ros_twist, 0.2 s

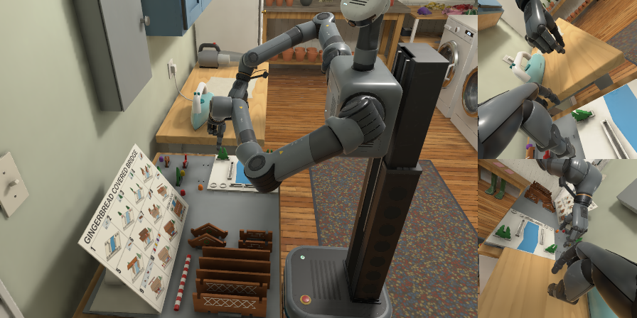R 475 -319 939, 0 0 -100, 42 91 0, 9, tips 17 28 123, 25 64 125, 6 44 75, -13 40 67. L 550 -130 906, 13 5 -99, -23 97 2, 54, tips 17 3 124, 28 -90 125, 6 -44 75, -13 -40 67. Base. Camera 347 1065 1638, 8 -82 -56, -100 -9 -1

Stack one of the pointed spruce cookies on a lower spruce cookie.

right_twist: {linear: {x: 0.000, y: 0.000, z: 0.000}, angular: {x: 0.00, y: 0.00, z: 0.00}}
right_gripper: {position: 0.009}
right_thumb: {thumb_x: 0.000, thumb_y: 0.000, thumb_z: 0.000}
right_index: {index_x: 0.000, index_y: 0.000, index_z: 0.000}
right_middle: {middle_x: 0.000, middle_y: 0.000, middle_z: 0.000}
right_ring: {ring_x: 0.000, ring_y: 0.000, ring_z: 0.000}
left_twist: {linear: {x: 0.086, y: 0.085, z: -0.010}, angular: {x: -0.05, y: -0.06, z: 1.16}}
left_gripper: {position: 0.040}
left_thumb: {thumb_x: 0.001, thumb_y: -0.038, thumb_z: 0.000}
left_index: {index_x: -0.005, index_y: 0.033, index_z: 0.001}
left_middle: {middle_x: 0.000, middle_y: 0.000, middle_z: 0.000}
left_ring: {ring_x: 0.000, ring_y: 0.000, ring_z: 0.000}
cmd_vel: {linear: {x: 0.000, y: 0.000}, angular: {z: 0.00}}
